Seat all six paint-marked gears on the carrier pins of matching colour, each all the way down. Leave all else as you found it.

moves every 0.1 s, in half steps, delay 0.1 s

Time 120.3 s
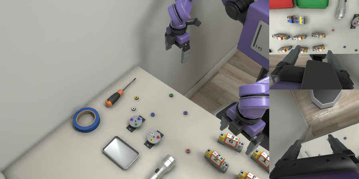C551 R531710470500600500556500417094e566628541 L566696357500600500444500583094e642624390

hold
R497500493500492500500 L506500502
R489502483500480500500 L513498506
R480506468500460500500 L528496511
R469508453501438498500 L546492518
R457512434501416498500 L564492523
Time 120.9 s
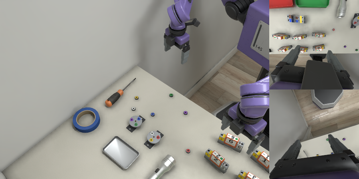C551 R530711468500600500565500424094e563629538 L568696358500600500444500583094e645622391

R448514418504398498500e424544431 L578488530
R444518411504390498500e422550418 L586488533
R444518411507392497500e431550412 L586490533
R445518413508398498500e442548409 L586492533501500498500e606492459
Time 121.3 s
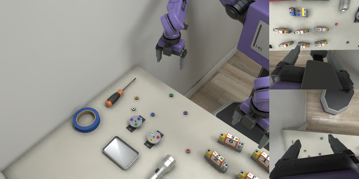C551 R522713456501600503594500465094e552636527 L579694362500600500444500583094e656617395

R442520409510396499500 L588490534e630526389
R441522401512388503500 L591488533e645560342
R439526388516380505500 L587486528e633582345
R438528383518376509500 L580486524e607586374
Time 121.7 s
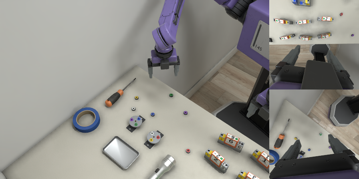C551 R513716442499600509598500520094e545644511 L593693368501600500444500583094e676622378

R439534386518378512500 L563488520e578574410
R440538391516384515500 L545490515e551556440
R451542408513402516500 L528494509e528536465
R463544425509422515500
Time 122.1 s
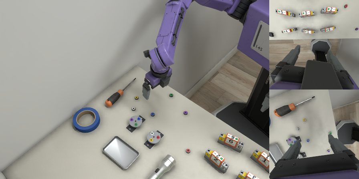C551 R504721425486598514567499574094e543654493 L602691371500600500444500583094e686631366

R477536451504450512500 L506500502
R489522473502472508500 L501500503500500500500
hold
R498502496
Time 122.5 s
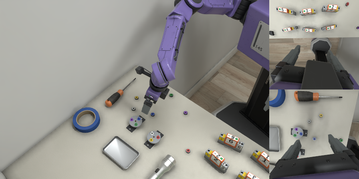C551 R500726418478597512545499589094e543658488 L603691372500600500444500583094e687632366

hold
hold
R504502508500496500460
R513504516500490500460
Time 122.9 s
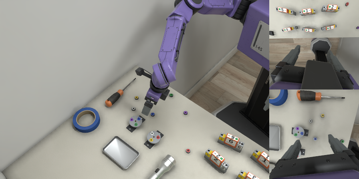C551 R500726417477597511544500590083e542658488 L603691372500600500444500583094e687632366

R526506529501482503460
R536510540502474504477
R549514553501466506500
R558520562501460506500
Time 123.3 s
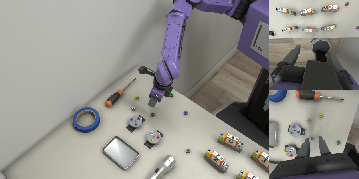C551 R505727423474596509533500594031e541655496 L603691372500600500444500583094e687632365

R563524568501456506500e487484597
R566528570503456507500e488492595
R566532570503456507500
R563536565501458506500
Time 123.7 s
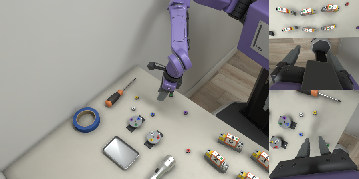C551 R514731433468595503511500599031e539653510 L603691372500600500444500583094e687632365

R555542555501464506500
R542542542501472503500
R527532525
R513520513
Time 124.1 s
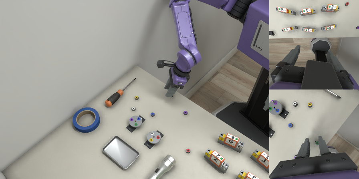C551 R521737440466594498494500600031e538654519 L603691372500600500444500583094e687632365

hold
hold
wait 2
R502512501
R502522501
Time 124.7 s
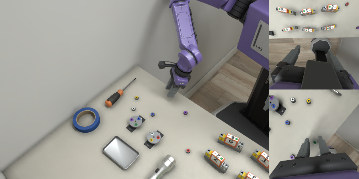C551 R522738441466594498493500600031e538655520 L603691372500600500444500583094e687632365

R502530501
R500530500499500502500e493516496
R500522500e493518496
R500516500e496512499
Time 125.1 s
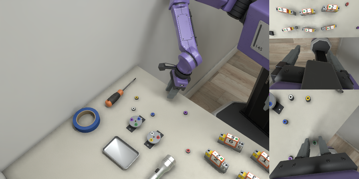C551 R522742441466594498493500600031e537657519 L603691372500600500444500583094e687632365

hold
hold
hold
R500500500500500500468
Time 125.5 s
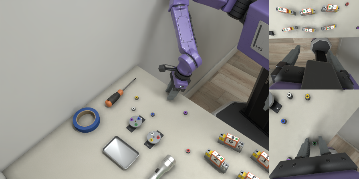C551 R522744441466594497493500600031e537657519 L603691372500600500444500583094e687632366

hold
hold
hold
R500498500
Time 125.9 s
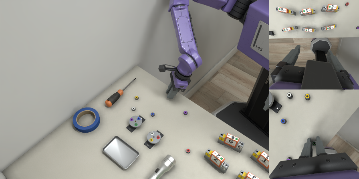C551 R522744441466594497493500600017e537657518 L603691372500600500444500583094e687633366

R502488501
R498472499500498500500
R487458487500492500500
R471448471500486500500
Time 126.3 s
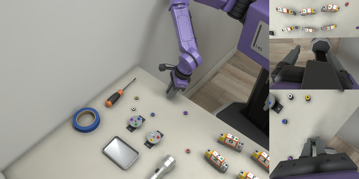C551 R522741441466594497492500600017e538656519 L603691372500600500444500583094e687633366

R450450448500476500500
R432458429500468500500e493516467
R421468417500464500500e488528456
R414476412500460500500e486536448
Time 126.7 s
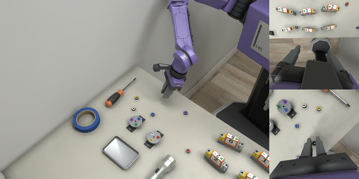C551 R513734432467594493478500598017e537657515 L603691372500600500444500583094e687633366

R412482411499458502500e488540442
R412488409499458502500e492542435
R412492409499458502500e495548427
R413494407499458502500e499554421
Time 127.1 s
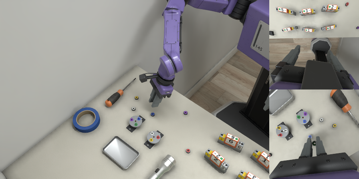C551 R500732418469594487458499591017e536663505 L603691372500600500444500583094e687632366

R413496410497458501500
R417500415496460502500
R429504427496466502500
R441508440498472503500
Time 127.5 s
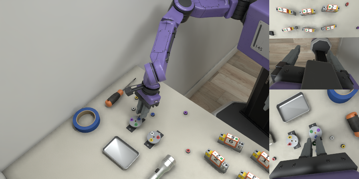C551 R488731405473594480440500580017e537671492 L603691372500600500444500583094e687632365

R461514460
R479518477499490502500
R491516492
R497510498
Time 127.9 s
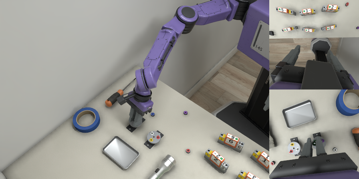C551 R483733400474594477434500575017e539676485 L603691372500600500444500583094e687632365

hold
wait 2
R502502501
R502506501
R501508503
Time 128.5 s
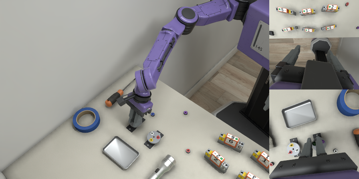C551 R483734400474594477434500575017e539676485 L603691372500600500444500583094e687632365

R501510503
R500510500
R500510500
hold
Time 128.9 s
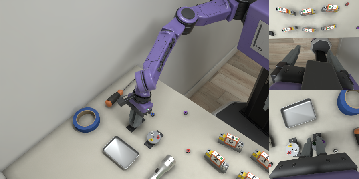C551 R483735400474594477434500575017e539677485 L603691372500600500444500583094e687632365

hold
hold
hold
hold
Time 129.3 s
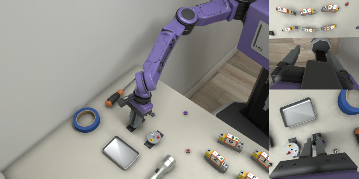C551 R483736400474594477434500575017e539677485 L603691372500600500444500583094e687632365

R500504500
R500510500
R500512500
R500512500
R500512500
R500512500500498500510
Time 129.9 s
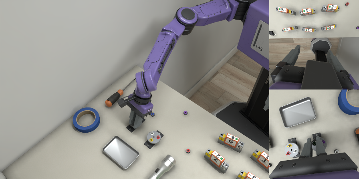C551 R483737400474594477434500575017e539678485 L603691372500600500444500583094e687632365

R500504500500500500504
R500500500
R500482500
R505462496500500500510
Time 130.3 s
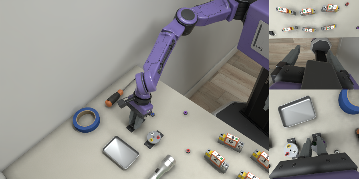C551 R483738400474594477434500575021e539678485 L603691372500600500444500583094e687632365

R523456487501500498500
R548462471
R573476457504500498500e513484480
R591488445504500498500
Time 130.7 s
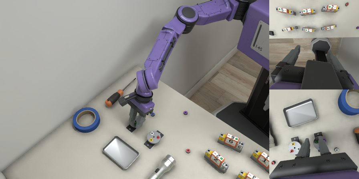C551 R487733398475594477434500575031e540674484 L603691372500600500444500583094e687632365

R603494438505498496500 L501500498
R607498436
R609500435503500495500
R609502435503500495500
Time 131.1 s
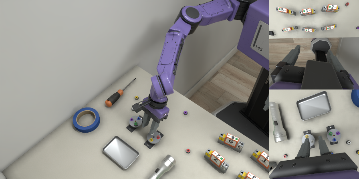C551 R502732389476595479433500575031e544672478 L603691372500600500444500583094e687632365

R608506437503500495500e535502447
R608508437503500495500
R607514439503500495500
R601516442503500495500
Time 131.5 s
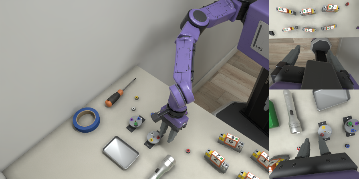C551 R518732379479596481434500575031e550672470 L603691372500600500444500583094e687633366

R585522451
R569526461
R543528475501500498500
R523528487
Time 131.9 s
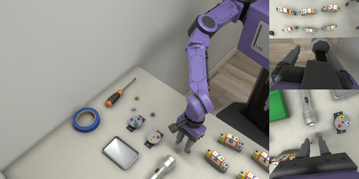C551 R531736372480596483434500575031e555674464 L603691371500600500444500583094e687633366

hold
hold
R500504500
hold
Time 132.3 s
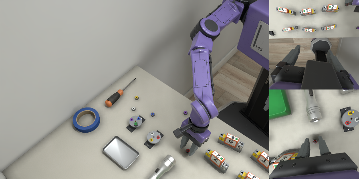C551 R533739371481597483434500575031e556675463 L603691372500600500444500583094e687633366

hold
R499510502
R499520502
R499528502
R499528502
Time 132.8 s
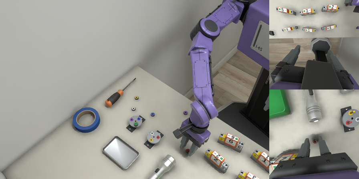C551 R533740371481597483434500575031e556676463 L603691372500600500444500583094e687633366

R500522500
R500514500
hold
hold
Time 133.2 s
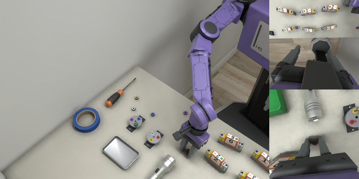C551 R533744371481597483434500575031e556677462 L603691372500600500444500583094e687633366

hold
R500500500500500500469
hold
hold
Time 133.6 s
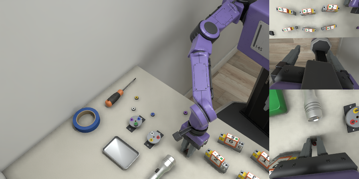C551 R533744371481597483434500575017e556677462 L603691372500600500444500583094e687633365

hold
R502492501
R502480501
R489462505
R472448513e488480514
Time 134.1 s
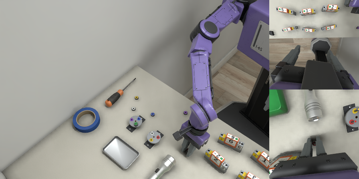C551 R533742371481597483434500575017e556676463 L603691372500600500444500583094e687633365

R445444526e479482525
R416448540e469490532
R395460551
R386474557
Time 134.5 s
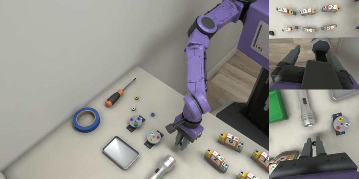C551 R523734376481597483434500575017e552674467 L603691372500600500444500583094e687633365

R391486553
R404494547
R429502535
R457512522
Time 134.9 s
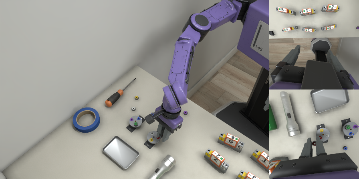C551 R507732383481597483434500575017e549675470 L603691372500600500444500583094e687633365

R479516510
hold
hold
R500502500
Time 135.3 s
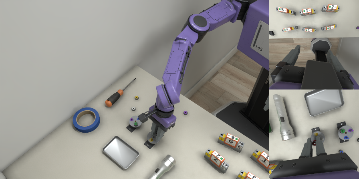C551 R505734384481597483434500575017e548676471 L603691372500600500444500583094e687632365

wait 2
R502504501
R502506501
R502508501
R500510500
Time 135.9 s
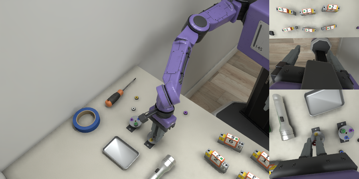C551 R505735384481597483434500575017e548676471 L603691372500600500444500583094e687632365

R500510500
R500510500
hold
hold
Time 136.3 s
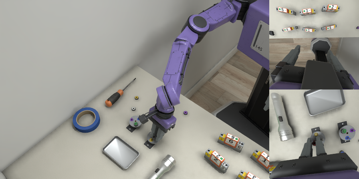C551 R505736384481597483434500575017e548677471 L603691372500600500444500583094e687632365

hold
hold
R500504500
R500508500
R500512500
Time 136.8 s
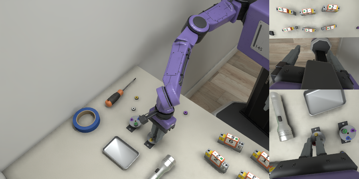C551 R505737384481597483434500575017e548677471 L603691372500600500444500583094e687632365

R502512501
hold
R500506500500500500510
R502504501500500500504
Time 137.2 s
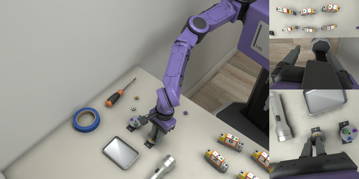C551 R505738384481597483434500575027e548678471 L603691372500600500444500583094e687632365

R500498500
R500480500
R503462502500500500510
R520458520498508503500e475464541
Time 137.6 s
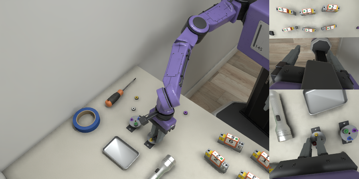C551 R505737384481597483434500575021e548677471 L603691372500600500444500583094e687632365

R542468545497516505500
R566484570495526508500
R583494588492530512500
R593500599492534512500e473420602
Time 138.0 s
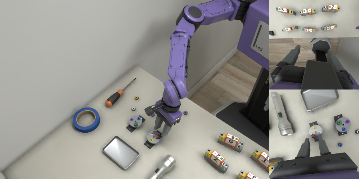C551 R512733392475595482442499581031e542668483 L603691372500600500444500583094e687633365

R599504604492536512500e487426589
R598506603493536510500
R592510596495534511500
R579516583496530509500
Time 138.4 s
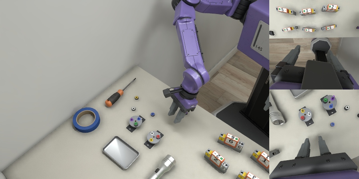C551 R527733407465592483457500590031e541656496 L603691372500600500444500583094e687633365

R563522568497524508500
R542526545498516506500
R522526524
hold
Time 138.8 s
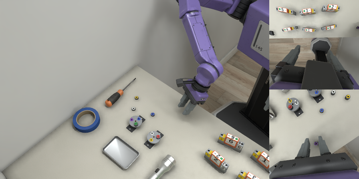C551 R535737416460590486467500594031e542651498 L603691372500600500444500583094e687633365

R502512504e497508498
hold
R502502501
hold
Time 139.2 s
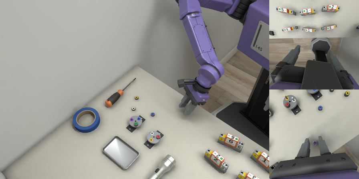C551 R535738416460590486467500594031e542652498 L603691372500600500444500583094e687633365

hold
R500510500
R500520500
R500528500
R500528500
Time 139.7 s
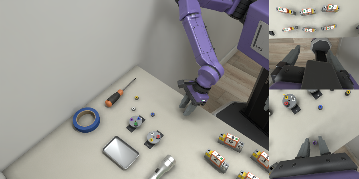C551 R535740416460591486467500594031e542653497 L603691372500600500444500583094e687633366

R500522500
R500514500
hold
hold
